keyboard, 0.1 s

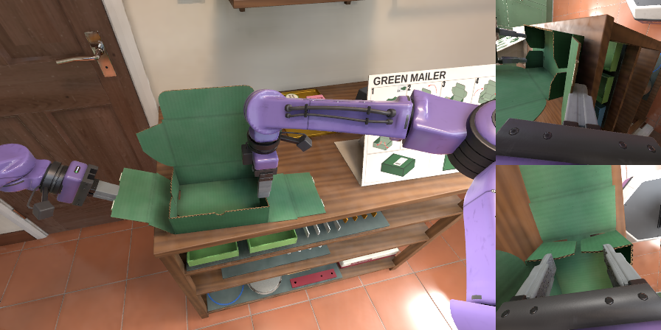R 32 475 381, -1 100 2, 14 2 -99, 74. L -294 478 333, 79 61 11, -60 79 -8, 0. Base. Head -7 48. Camera 559, 0 74 67, 100 0 0

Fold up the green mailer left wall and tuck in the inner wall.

R> z2 L> a1 r1
